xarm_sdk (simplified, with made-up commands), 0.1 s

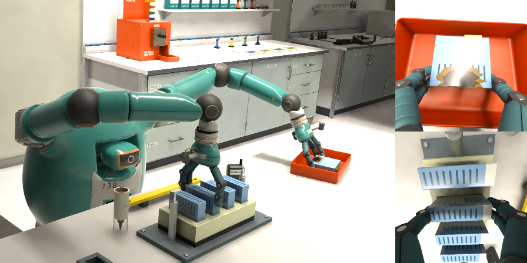R 510 -25 110, 1 1 -100, -100 0 -1, 95, tips 0 -58 145, 12 55 146, -12 55 146. L 443 675 25, 49 16 -86, 29 -96 -1, 96, tips 0 57 145, 12 -57 146, -12 -57 147. Base. Camera 1349 -989 676, -64 71 -30, 72 69 7
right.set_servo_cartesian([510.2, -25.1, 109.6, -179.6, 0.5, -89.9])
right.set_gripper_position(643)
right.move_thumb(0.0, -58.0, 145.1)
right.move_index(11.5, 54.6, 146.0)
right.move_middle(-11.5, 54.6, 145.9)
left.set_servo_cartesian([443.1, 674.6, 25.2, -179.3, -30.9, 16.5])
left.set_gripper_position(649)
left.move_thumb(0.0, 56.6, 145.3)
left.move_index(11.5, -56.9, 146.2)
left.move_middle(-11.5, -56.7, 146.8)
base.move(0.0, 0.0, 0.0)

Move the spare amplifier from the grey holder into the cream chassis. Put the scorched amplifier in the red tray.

right.set_servo_cartesian([510.1, -27.3, 96.0, -180.1, -0.2, -89.8])
right.set_gripper_position(544)
right.move_thumb(0.0, -36.5, 145.1)
right.move_index(11.5, 38.0, 146.5)
right.move_middle(-11.5, 37.0, 146.4)
left.set_servo_cartesian([444.3, 674.5, 25.0, -179.3, -30.5, 16.6])
left.set_gripper_position(551)
left.move_thumb(0.0, 47.8, 146.3)
left.move_index(11.5, -49.5, 147.7)
left.move_middle(-11.5, -49.7, 147.7)
base.move(0.1, 0.0, 0.0)
